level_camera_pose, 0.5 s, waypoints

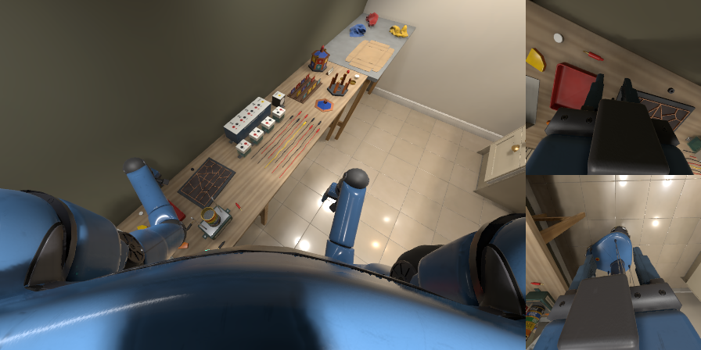R 309 741 270, 0 100 0, 88 0 -47, 69. L -532 796 373, -18 98 8, 41 0 91, 35. Base. Camera 909, 0 87 48, 100 0 0
R577685318500600500588500453069 L367699343482598508541500591035 B500500500

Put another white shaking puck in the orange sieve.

L357706331481598506529500596035
